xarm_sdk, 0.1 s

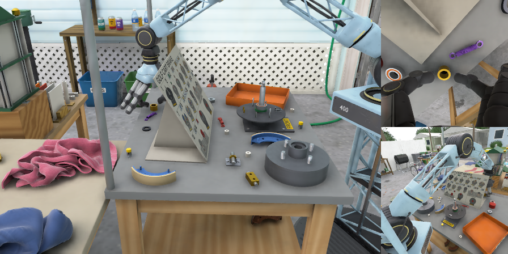R 693 -546 24, 0 -1 -100, 98 21 0, 41, tips 0 -33 158, 30 125 157, 0 31 160, -30 122 159. Base. Camera 1054 708 555, -35 -83 -44, -92 39 -1
arm.set_servo_cartesian([692.6, -546.1, 24.5, -179.9, 0.3, 102.0])
arm.set_gripper_position(229)
arm.move_thumb(0.0, -33.5, 157.7)
arm.move_index(30.3, 124.7, 157.0)
arm.move_middle(0.0, 30.8, 160.2)
arm.move_ring(-30.3, 122.0, 159.4)
base.move(0.0, 0.0, 0.0)

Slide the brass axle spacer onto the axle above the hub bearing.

arm.set_servo_cartesian([692.2, -546.4, 11.8, -179.9, 0.3, 102.0])
arm.set_gripper_position(230)
arm.move_thumb(0.0, -33.4, 157.3)
arm.move_index(30.3, 124.8, 157.3)
arm.move_middle(0.0, 31.3, 159.6)
arm.move_ring(-30.3, 126.3, 155.2)
